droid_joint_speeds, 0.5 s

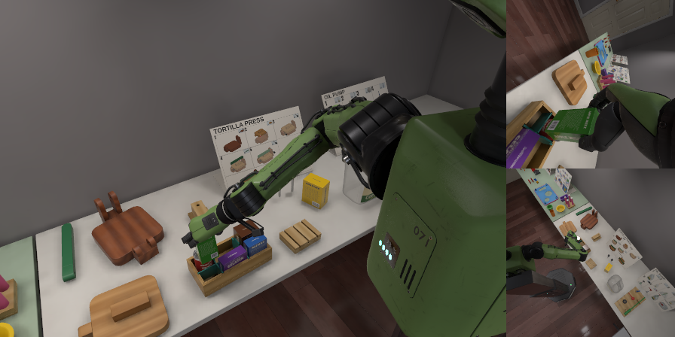R joints -35 60 115 -44 24, 366 -451 955, 13 -55 -82, 96 27 -3, 50, tips 14 13 124, 24 78 125, 7 78 125, -10 43 56. Torso joints 856. Base. Camera 352 220 1668, -16 -79 -59, -97 22 -3

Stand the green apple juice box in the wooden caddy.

[0.10, -0.31, -0.18, 0.20, -0.37, 0.64, 0.000, 0.000, 0.000, 0.000, 0.000, 0.000, 0.000, 0.000, 0.000, 0.000, 0.000, 0.000, 0.000, 0.000, 0.000, 0.000]
